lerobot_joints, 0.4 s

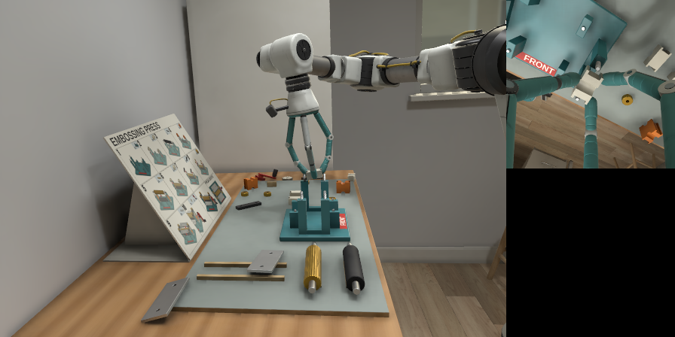R joints 85 73 -70 113 -83 105 -40, 401 -311 120, -14 2 -99, -17 -99 0, 26, tips 0 -20 200, 17 10 199, -17 10 199. Torso joints 275. Base. Camera 556 721 379, -1 -97 -23, -100 2 -6
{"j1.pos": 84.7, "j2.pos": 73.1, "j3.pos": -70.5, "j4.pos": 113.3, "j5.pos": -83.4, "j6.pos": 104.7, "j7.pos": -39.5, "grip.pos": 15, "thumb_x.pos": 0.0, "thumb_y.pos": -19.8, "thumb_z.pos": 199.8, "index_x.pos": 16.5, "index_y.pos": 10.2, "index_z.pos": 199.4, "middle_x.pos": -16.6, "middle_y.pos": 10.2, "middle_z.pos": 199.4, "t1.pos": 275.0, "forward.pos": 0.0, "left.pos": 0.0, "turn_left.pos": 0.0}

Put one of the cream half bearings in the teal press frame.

{"j1.pos": 83.9, "j2.pos": 73.0, "j3.pos": -70.8, "j4.pos": 113.0, "j5.pos": -84.1, "j6.pos": 103.8, "j7.pos": -39.7, "grip.pos": 6, "thumb_x.pos": 0.0, "thumb_y.pos": -14.0, "thumb_z.pos": 198.2, "index_x.pos": 14.5, "index_y.pos": 6.0, "index_z.pos": 198.4, "middle_x.pos": -16.7, "middle_y.pos": 6.8, "middle_z.pos": 199.0, "t1.pos": 275.0, "forward.pos": 0.0, "left.pos": 0.0, "turn_left.pos": 0.0}
